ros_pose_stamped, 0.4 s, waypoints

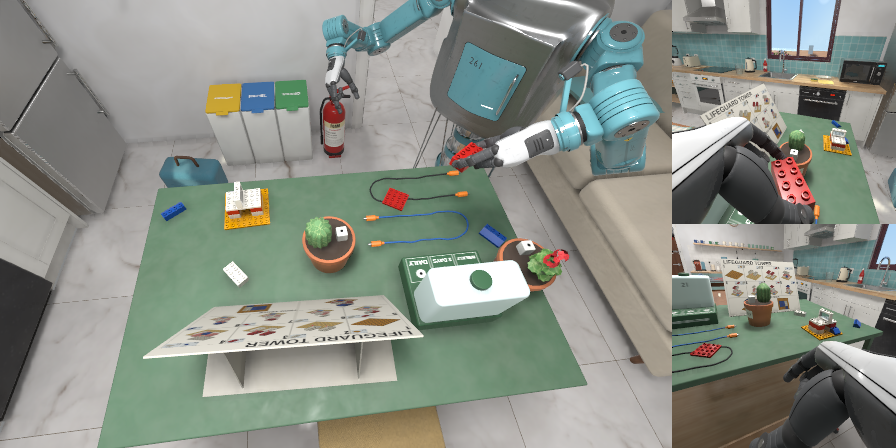R 454 -287 109, -6 62 -79, 99 11 1, 53, tips 15 1 125, 15 93 126, 6 44 74. L 612 171 319, -4 -68 -73, -100 7 -2, 39, tips 15 -9 124, 15 -83 125, 6 -45 63. Base. Camera 1105 278 756, -38 -35 -85, -69 72 1
right_pose: {position: {x: 0.4535, y: -0.2870, z: 0.1091}, orientation: {x: -0.629, y: -0.705, z: -0.221, w: 0.241}}
right_gripper: {position: 0.0527}
right_thumb: {thumb_x: 0.0155, thumb_y: 0.0006, thumb_z: 0.1245}
right_index: {index_x: 0.0151, index_y: 0.0929, index_z: 0.1257}
right_middle: {middle_x: 0.0060, middle_y: 0.0437, middle_z: 0.0740}
left_pose: {position: {x: 0.6120, y: 0.1714, z: 0.3192}, orientation: {x: 0.634, y: -0.682, z: 0.254, w: 0.262}}
left_gripper: {position: 0.0393}
left_thumb: {thumb_x: 0.0147, thumb_y: -0.0095, thumb_z: 0.1242}
left_index: {index_x: 0.0150, index_y: -0.0829, index_z: 0.1253}
left_middle: {middle_x: 0.0064, middle_y: -0.0446, middle_z: 0.0627}
base: {forward: 0.0000, left: 0.0000, turn_left: 0.000}

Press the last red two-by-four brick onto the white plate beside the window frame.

right_pose: {position: {x: 0.4528, y: -0.2853, z: 0.1100}, orientation: {x: -0.628, y: -0.707, z: -0.223, w: 0.236}}
right_gripper: {position: 0.0525}
right_thumb: {thumb_x: 0.0155, thumb_y: 0.0004, thumb_z: 0.1245}
right_index: {index_x: 0.0151, index_y: 0.0926, index_z: 0.1257}
right_middle: {middle_x: 0.0061, middle_y: 0.0437, middle_z: 0.0741}
left_pose: {position: {x: 0.6112, y: 0.1739, z: 0.3185}, orientation: {x: 0.635, y: -0.681, z: 0.253, w: 0.264}}
left_gripper: {position: 0.0240}
left_thumb: {thumb_x: 0.0156, thumb_y: -0.0215, thumb_z: 0.1233}
left_index: {index_x: 0.0155, index_y: -0.0717, index_z: 0.1246}
left_middle: {middle_x: 0.0065, middle_y: -0.0446, middle_z: 0.0626}
base: {forward: 0.0110, left: -0.0193, turn_left: 0.020}
